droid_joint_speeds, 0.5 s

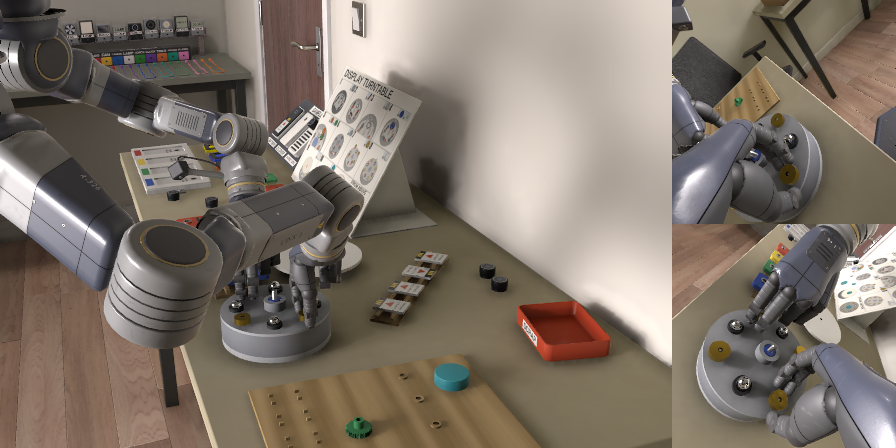R joints 37 67 -92 83 95 -60 -52, 463 -45 64, 0 -1 -100, -2 100 -1, 26, tips 15 26 124, 24 68 125, 6 66 125, -10 42 57, -22 41 52. L joints 51 62 -99 104 83 -59 -40, 380 60 64, 0 0 -100, -2 100 0, 27, tips 15 -26 125, 23 -68 125, 6 -68 125, -10 -40 61, -21 -40 55. Torso joints 587. Base. Camera 344 -1062 596, 15 92 -36, 99 -17 -2

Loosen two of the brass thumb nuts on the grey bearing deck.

[0.21, -0.26, -0.12, 0.63, -1.64, 0.08, 2.39, 0.72, 0.000, 0.000, 0.000, 0.000, 0.000, 0.000, 0.000, 0.000, 0.000, 0.000, 0.000, 0.000, 0.000, 0.000, 0.000, -0.62, 0.14, 0.22, -0.65, 0.61, -0.80, -1.51, 0.72, 0.000, 0.000, 0.000, 0.000, 0.000, 0.000, 0.000, 0.000, 0.000, 0.000, 0.000, 0.003, -0.001, 0.000, 0.005, 0.002, 0.000, 0.000, 0.000]
